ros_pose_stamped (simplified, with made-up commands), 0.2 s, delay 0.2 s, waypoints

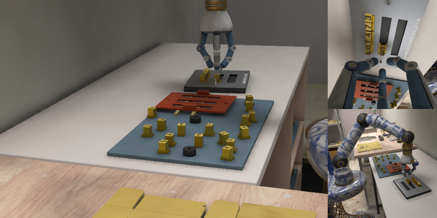R 497 -191 72, -2 3 -100, -96 28 3, 24, tips 0 -20 146, 17 10 146, -17 10 146. Base. Camera 165 1185 395, 32 -90 -31, -94 -33 -3
pose: {position: {x: 0.4967, y: -0.1914, z: 0.0716}, orientation: {x: -0.602, y: 0.799, z: 0.020, w: 0.002}}
gripper: {position: 0.0235}
thumb: {thumb_x: 0.0000, thumb_y: -0.0199, thumb_z: 0.1459}
index: {index_x: 0.0172, index_y: 0.0100, index_z: 0.1460}
middle: {middle_x: -0.0169, middle_y: 0.0098, middle_z: 0.1457}
base: {forward: 0.0000, left: 0.0000, turn_left: 0.000}

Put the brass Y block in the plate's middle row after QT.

pose: {position: {x: 0.4785, y: -0.1226, z: 0.0762}, orientation: {x: -0.799, y: 0.601, z: 0.017, w: -0.007}}
gripper: {position: 0.0245}
thumb: {thumb_x: 0.0000, thumb_y: -0.0204, thumb_z: 0.1469}
index: {index_x: 0.0176, index_y: 0.0105, index_z: 0.1460}
middle: {middle_x: -0.0169, middle_y: 0.0101, middle_z: 0.1457}
base: {forward: 0.0000, left: 0.0001, turn_left: 0.000}
